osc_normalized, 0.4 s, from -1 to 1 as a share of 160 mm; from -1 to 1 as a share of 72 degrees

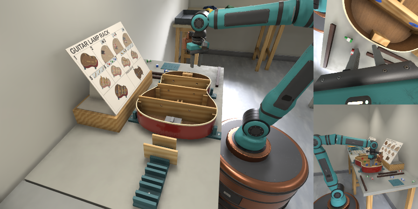R 419 -151 119, 1 1 -100, 93 37 1, 34. Camera 636 788 549, 0 -80 -60, -100 1 -2

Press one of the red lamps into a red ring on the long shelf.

[-0.224, -0.327, -0.270, 0.001, 0.001, -0.374, 0.37]
